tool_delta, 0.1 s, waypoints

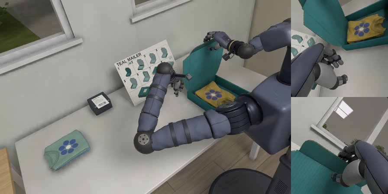R 266 555 1066, -47 58 67, -33 -82 48, 29, tips 15 25 125, 21 69 126, 4 69 125, -12 69 122, -27 71 109. L 73 690 849, 0 100 0, -46 0 -89, 26, tips 15 -26 125, 21 -68 125, 4 -68 125, -13 -67 122, -27 -69 109. Base. Camera 902, -9 63 77, 99 14 0

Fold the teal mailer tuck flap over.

R500502499504500500493t500504500i500497500m500497500r500497500l500497500 L500501501500500499499t500500500i500499500m500500500r500500500l500500500
